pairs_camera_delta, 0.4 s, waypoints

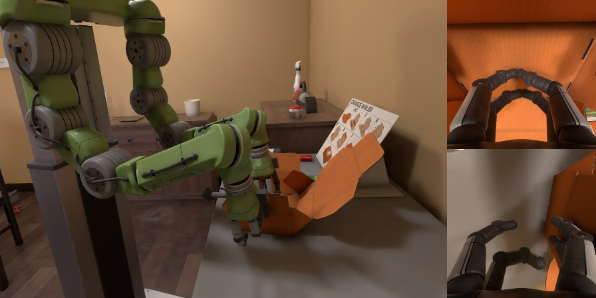R 71 195 674, 26 80 55, 26 -60 76, 55, tips 18 -14 136, 18 58 148, -18 59 148, -18 22 98. L 149 160 906, 26 94 21, 35 -30 89, 0, tips 20 -1 142, 18 -13 146, -18 -4 139, -18 7 140. Base. Camera 1255, -7 -96 -29

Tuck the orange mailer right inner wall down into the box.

R: position x=+2 y=-1 z=+6 rotation rx=-2.8 ry=+0.7 rz=+0.0 grip=+3 thumb thumb_x=+0 thumb_y=+0 thumb_z=-1 index index_x=+0 index_y=+3 index_z=-1 middle middle_x=+0 middle_y=+2 middle_z=-1 ring ring_x=+0 ring_y=+0 ring_z=+1 | L: position x=+0 y=+0 z=+0 rotation rx=+0.0 ry=+0.1 rz=+0.0 thumb thumb_x=+0 thumb_y=-5 thumb_z=-3 index index_x=+0 index_y=+3 index_z=+1 middle middle_x=+0 middle_y=+10 middle_z=-5 ring ring_x=+0 ring_y=-14 ring_z=-7 | base forward=+0 left=+0 turn_left=+0.0
